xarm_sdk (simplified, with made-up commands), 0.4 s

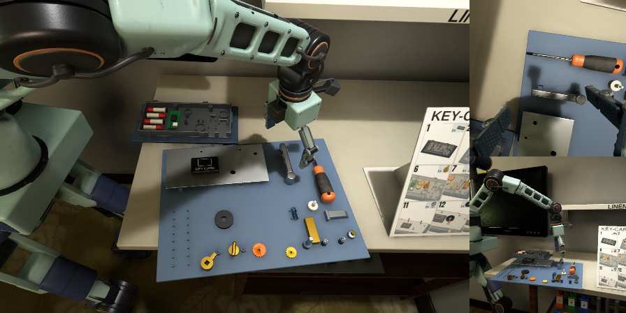R 578 218 81, 9 8 -99, 64 -77 -1, 130. Base. Camera 506 -229 613, -7 59 -81, 99 16 3
arm.set_servo_cartesian([578.2, 218.4, 81.3, -179.4, -6.9, 39.7])
arm.set_gripper_position(803)
base.move(0.0, 0.0, 0.0)

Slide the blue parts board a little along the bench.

arm.set_servo_cartesian([684.4, 191.6, 80.4, -179.6, -9.6, 20.0])
